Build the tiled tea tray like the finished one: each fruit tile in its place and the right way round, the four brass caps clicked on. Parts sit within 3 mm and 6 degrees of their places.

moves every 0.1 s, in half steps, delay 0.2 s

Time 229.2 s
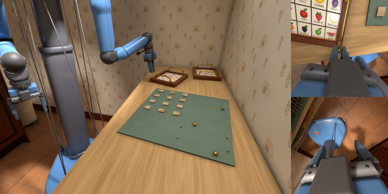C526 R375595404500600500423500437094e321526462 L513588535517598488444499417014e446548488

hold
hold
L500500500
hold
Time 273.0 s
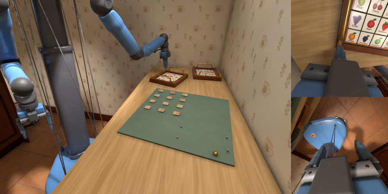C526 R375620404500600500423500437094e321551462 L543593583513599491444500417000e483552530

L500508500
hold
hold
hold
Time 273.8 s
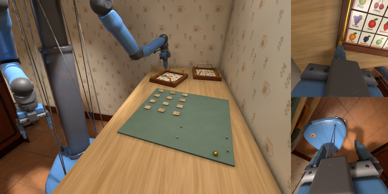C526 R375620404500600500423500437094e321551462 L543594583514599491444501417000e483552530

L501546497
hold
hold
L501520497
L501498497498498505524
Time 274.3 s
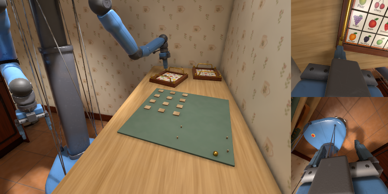C526 R374620403501600500423501437094e321551462 L543594583515598492444502417000e483552530

L501494497
hold
hold
hold
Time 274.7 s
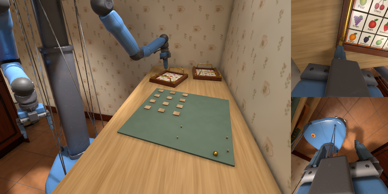C526 R375620404500600500423500437094e321552462 L544594583513599491444500417005e483552530

hold
hold
L504510500
L504516498
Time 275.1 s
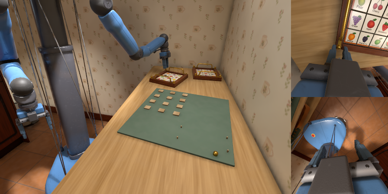C526 R375620404500600500423500437094e320551462 L543593583513599491444500417024e483552530

L501514497
L501508497
L500504500
hold
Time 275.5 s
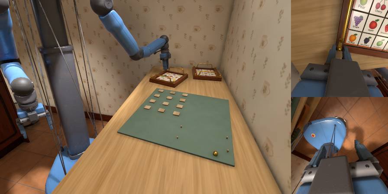C526 R375620404500600500423500437094e321551462 L544596583513599491444500417024e483553530

hold
L500500500500500500476
hold
hold
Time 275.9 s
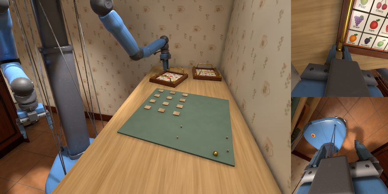C526 R375620404500600500423500437094e321551462 L544597583513599491444500417024e483553530

hold
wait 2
L500498500
L500496500
L500494500
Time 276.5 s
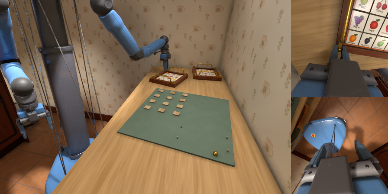C526 R375620404500600500423500437094e321551462 L544597583513599491444500417015e483553530

hold
hold
L500494500
L500486500
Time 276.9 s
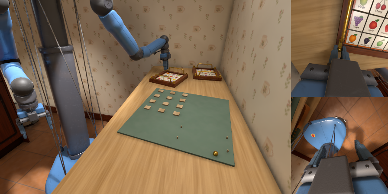C526 R375620404500600500423500437094e321551462 L544596583513599491444500417015e483553530

L500486500
L500490500
L500494500
hold
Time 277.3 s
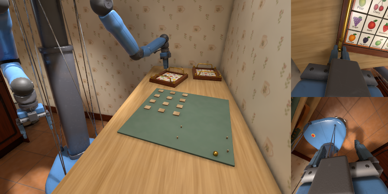C526 R375620404500600500423500437094e321551462 L544594583513599491444500417015e484552530

hold
L500504500
L499508498
L499510498
L500508500
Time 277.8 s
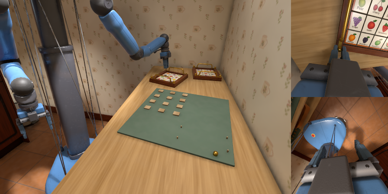C526 R375620404500600500423500437094e321551462 L544593583513599491444500417015e484552530

L500508500
L500508500
L500506500
hold
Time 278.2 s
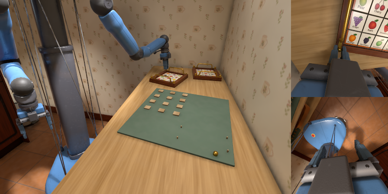C526 R375620404500600500423500437094e321551462 L544595583513599491444500417015e483552530

hold
L500498500500500500510
hold
hold
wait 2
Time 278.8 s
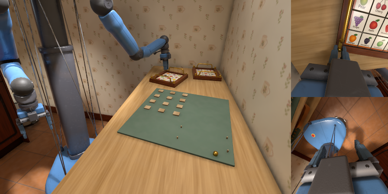C526 R375620404500600500423500437094e321551462 L544596583513599491444500417015e483552530

hold
hold
L498494501
L496486502
L496484502
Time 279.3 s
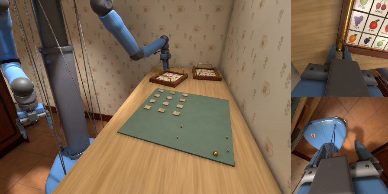C526 R375620404500600500423500437094e321551462 L544596583513599491444500417025e483552530

L498484501
hold
hold
L500500500500502500475
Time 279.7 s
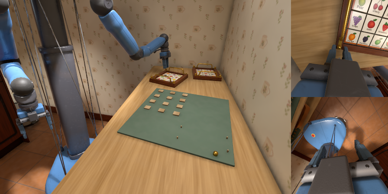C526 R375620404500600500423500437094e321551462 L543593583513599491444500417025e484552530

hold
hold
hold
hold
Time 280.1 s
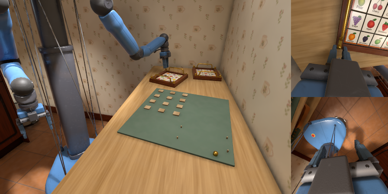C526 R375620404500600500423500437094e321551462 L543593583513599491444500417013e484552530

hold
hold
L500504500
L500508500
L500508500
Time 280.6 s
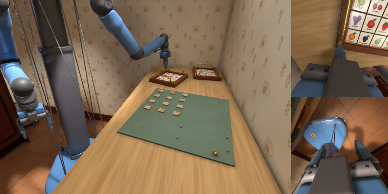C526 R375620404500600500423500437094e321551462 L543593583513599491444500417000e484552530

L500508500
hold
hold
hold
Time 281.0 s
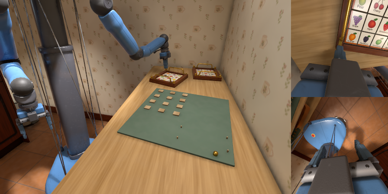C526 R375620404500600500423500437094e321551462 L543594583513599491444500417000e484552530

L500518500
L499528498
L499538498
L501544497
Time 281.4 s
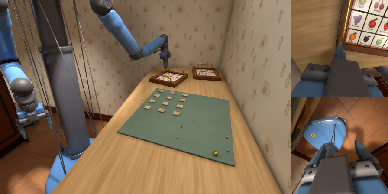C526 R375620404500600500423500437094e321551462 L543594583514599491444500417000e484552530

L501546497
hold
hold
L501520497
L501498497497498504524
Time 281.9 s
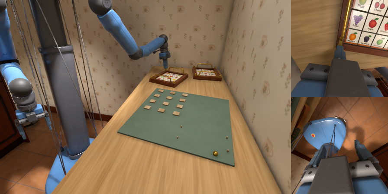C526 R374620403501600500423501437094e321551462 L543594583515599492444502417000e483552530

L501494497
hold
hold
hold
